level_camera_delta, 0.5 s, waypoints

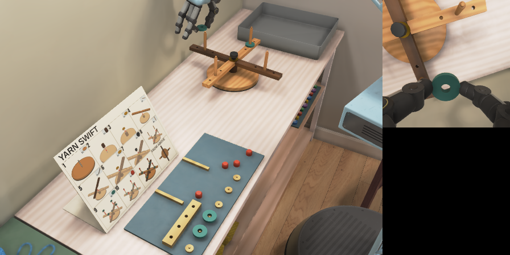R 37 749 1499, 0 100 0, -81 0 -59, 34, tips 0 -31 175, 30 103 173, 0 27 177, -30 96 176. Base. Camera 1006, 0 65 76, 100 1 0

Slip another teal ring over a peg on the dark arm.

R507510603501498500485t500510498i500505496m500485496r500500500 B500500500
